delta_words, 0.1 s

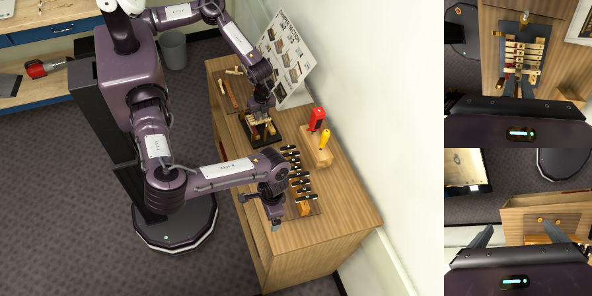R 107 1017 416, 0 100 0, -26 0 96, 110. L 118 1116 893, 0 100 0, 95 0 33, 13. Base. Camera 1229, -4 83 55, 100 4 0

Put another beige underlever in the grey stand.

R right 0 L left 1 down 1 away 2 close 13 B500500500
